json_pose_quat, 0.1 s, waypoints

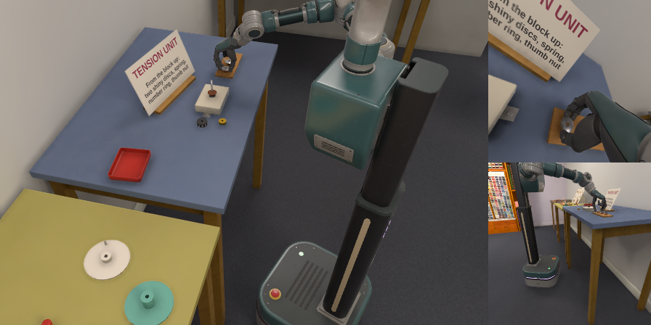R 618 -269 909, -1 0 -100, 100 6 -1, 25, tips 15 28 124, 23 67 125, 6 68 125, -10 41 60, -21 40 54. Base. Camera -176 835 1798, 37 -59 -72, -84 -55 1
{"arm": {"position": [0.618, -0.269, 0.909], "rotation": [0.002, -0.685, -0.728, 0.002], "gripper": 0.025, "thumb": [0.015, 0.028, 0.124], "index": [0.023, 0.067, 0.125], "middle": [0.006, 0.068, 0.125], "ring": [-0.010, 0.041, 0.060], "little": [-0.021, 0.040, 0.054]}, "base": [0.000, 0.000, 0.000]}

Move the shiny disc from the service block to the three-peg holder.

{"arm": {"position": [0.618, -0.269, 0.907], "gripper": 0.011, "thumb": [0.015, 0.032, 0.124], "index": [0.024, 0.063, 0.126], "middle": [0.006, 0.067, 0.125], "little": [-0.021, 0.040, 0.055]}, "base": [0.000, 0.000, 0.001]}
